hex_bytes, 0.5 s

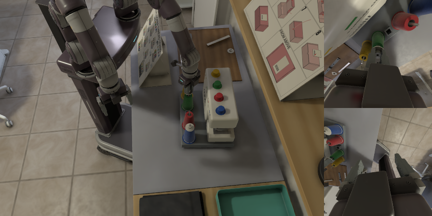R -214 849 577, 0 100 0, -89 0 -46, 94. L 81 1036 789, 0 100 0, -77 0 -64, 17. Base. Camera 1226, -4 83 55, 100 5 0

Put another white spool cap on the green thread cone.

8008008008008008000007FC8028A1800800800E21800800800
